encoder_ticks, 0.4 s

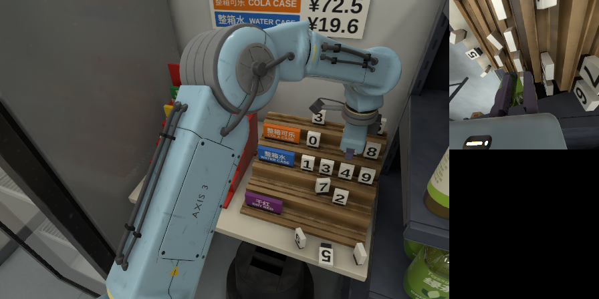R joints 2 46 -29 79 3 73 35, 628 -192 183, 0 0 -100, 100 0 0, 20. Torso joints 575. Base. Camera 78 -176 678, 63 36 -69, 41 -91 -11
2071,2567,1713,2942,2082,2878,2445,20,575,0,0,2048

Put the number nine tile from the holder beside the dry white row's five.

2122,2604,1709,2913,2102,2872,2395,20,575,0,0,2048
